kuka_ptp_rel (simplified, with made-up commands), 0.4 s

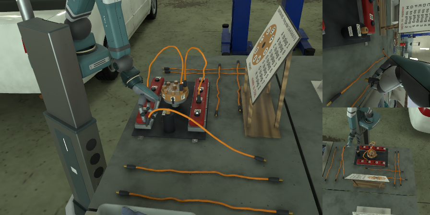R joints 96 34 138 -37 -63, -12 -442 1017, -57 -30 -76, 63 -76 -17, 3, tips 14 34 124, 16 58 125, 7 45 62. Torso joints 810. Base. Camera -647 -1099 1660, 62 57 -55, 64 -77 -7

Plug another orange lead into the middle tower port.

PTP_REL {A1 0.05, A2 0.11, A3 0.10, A4 -0.53, A5 -0.07}
GRIP(0.0)
